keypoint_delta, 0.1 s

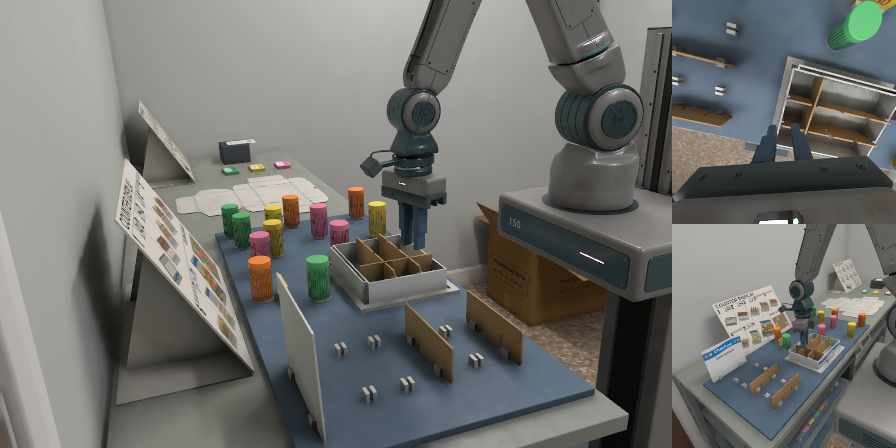R 118 343 902, -1 100 0, -60 0 80, 20. Camera 467, -2 32 95, 100 5 0

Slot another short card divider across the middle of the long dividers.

R523500461510500510493500493
